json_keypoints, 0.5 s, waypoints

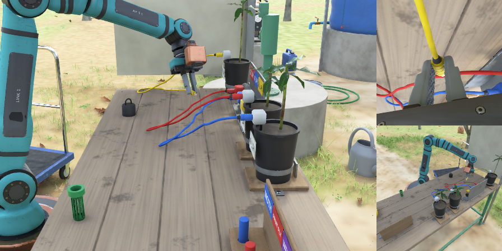R 659 247 76, 21 -45 -87, 91 42 0, 14. Camera 613 -1231 495, 2 94 -35, 100 -2 -1
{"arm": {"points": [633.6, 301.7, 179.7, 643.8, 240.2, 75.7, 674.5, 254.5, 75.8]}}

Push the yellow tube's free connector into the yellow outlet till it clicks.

{"arm": {"points": [632.2, 221.7, 246.9, 670.2, 174.6, 142.8, 683.7, 189.5, 142.9]}}
